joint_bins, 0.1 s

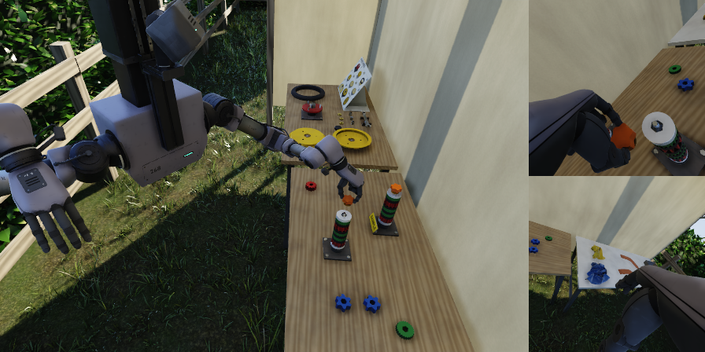R joints 50 98 125 -76 96 -145, 288 -345 1392, 0 0 -100, 100 0 0, 96, tips 15 -12 123, 26 105 124, 5 106 125, -16 106 122, -40 102 103. L joints 2 50 118 27 -82 43, 480 482 1061, 2 1 -100, -92 -40 -2, 20, tips 14 -21 124, 22 -68 126, 5 -45 63, -12 -42 56, -28 -39 51. Torso joints 541. Base. Camera 883 -375 1867, -56 55 -62, 70 71 0

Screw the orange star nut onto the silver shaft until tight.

129 127 129 128 129 129 255 128 128 128 128 128 128 128 128 128 128 128 128 128 128 128 140 105 126 107 113 121 13 128 128 128 128 128 128 128 128 128 128 128 128 128 128 128 128 128 128 128
